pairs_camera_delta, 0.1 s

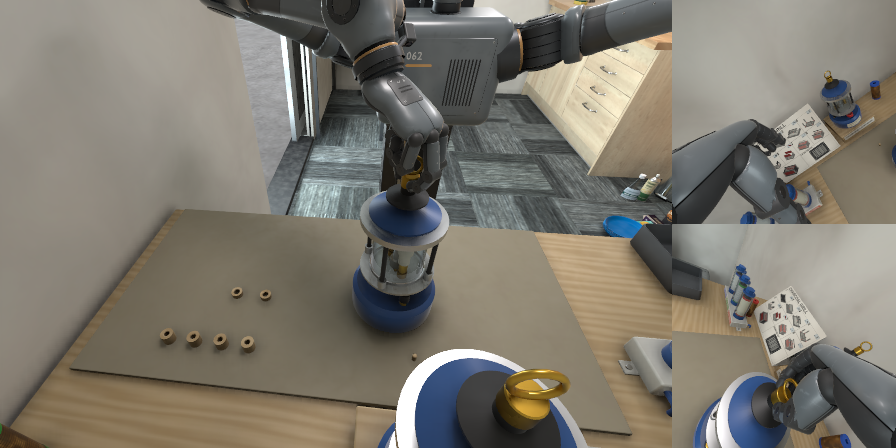R 105 -70 470, 1 75 66, 60 53 -61, 16, tips 15 32 123, 25 65 124, 6 63 123, -13 42 57. L 407 -210 320, 2 74 67, 8 -67 74, 96, tips 17 13 122, 29 -106 123, 6 -107 125, -18 -107 121. Base. Camera 562, -2 -75 -66

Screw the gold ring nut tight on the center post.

R: position x=+4 y=+1 z=+1 rotation rx=+0.4 ry=+17.2 rz=+15.2 grip=-15 thumb thumb_x=+4 thumb_y=+16 thumb_z=-5 index index_x=-1 index_y=-7 index_z=-2 middle middle_x=+0 middle_y=-5 middle_z=-2 ring ring_x=+0 ring_y=+0 ring_z=+0 | L: position x=+2 y=+1 z=+0 rotation rx=+0.0 ry=-0.1 rz=+0.0 | base forward=+0 left=+0 turn_left=+0.0
